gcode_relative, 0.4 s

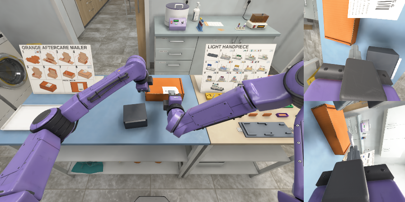R 580 -95 174, 97 -1 -23, 23 0 97, 0. L 638 26 141, 36 -18 -91, -93 2 -37, 0. Base. Head 0 49. Camera 128 0 630, 66 0 -75, 0 -100 0

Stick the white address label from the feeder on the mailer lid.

T1 G91 G1 X0.0 Y0.0 Z0.0 A0.0 B0.0 C0.0 S0.0
T2 G91 G1 X0.0 Y0.0 Z0.0 A0.0 B0.0 C0.0 S0.1
M100 (base) 16.7 0.0 0.0
